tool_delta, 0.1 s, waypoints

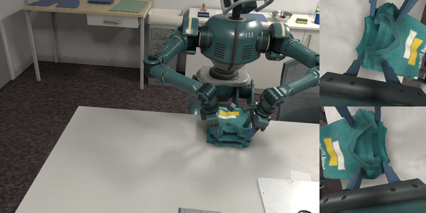R 261 766 1118, 31 92 23, -4 25 -97, 55. L 389 765 1105, -27 93 25, 5 -25 97, 55. Base. Camera 1559, 2 51 86, 100 -3 0

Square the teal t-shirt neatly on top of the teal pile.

R500501500499500500493 L500500501500500500492 B500500500
